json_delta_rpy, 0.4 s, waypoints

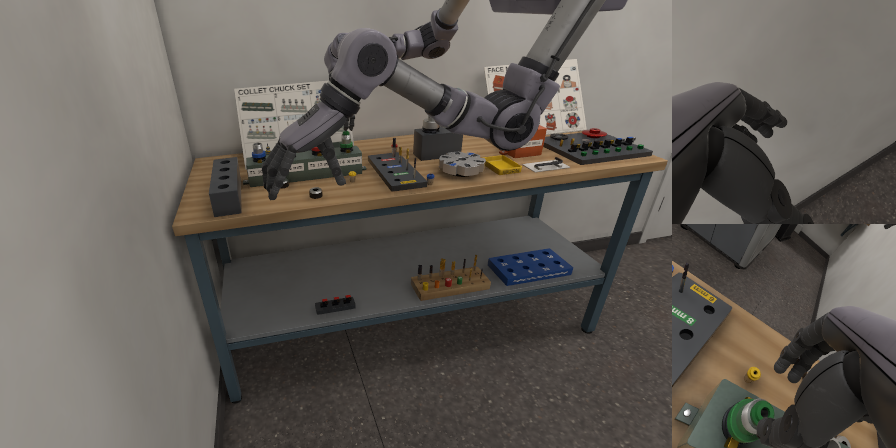R 371 -409 993, 1 -3 -100, 4 100 -3, 44, tips 15 17 124, 23 76 125, 5 76 125, -11 40 66, -27 37 59. L 569 255 1085, 0 0 -100, -100 0 0, 96, tips 15 12 123, 26 -105 124, 5 -106 125, -16 -106 122, -40 -102 103. Base. Camera 612 882 1357, -12 -86 -49, -98 17 -5

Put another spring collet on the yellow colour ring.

{"right": {"position": {"x": 1.5, "y": 68.2, "z": -21.9}, "rotation": {"roll": 1.0, "pitch": 0.0, "yaw": -20.2}, "grip": 0.48, "thumb": {"thumb_x": 0.0, "thumb_y": -1.4, "thumb_z": 0.0}, "index": {"index_x": -0.1, "index_y": 1.2, "index_z": 0.3}, "middle": {"middle_x": 0.0, "middle_y": 1.3, "middle_z": 0.4}, "ring": {"ring_x": -0.1, "ring_y": 0.0, "ring_z": 0.1}, "little": {"little_x": 0.0, "little_y": 0.0, "little_z": -0.1}}, "left": {"position": {"x": -0.1, "y": 0.1, "z": 0.0}}, "base": {"forward": 0.0, "left": -0.3, "turn_left": 0.0}}
